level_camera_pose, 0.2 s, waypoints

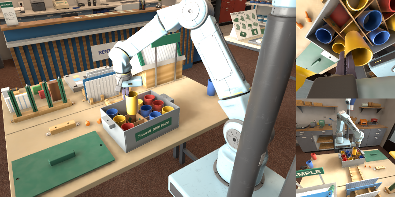R -113 471 846, 1 100 0, 100 -1 10, 2. Base. Camera 661, -1 50 87, 100 3 0
R472618462501600500600499510002 B500500500

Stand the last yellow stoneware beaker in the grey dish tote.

R472627462501600500600499510000
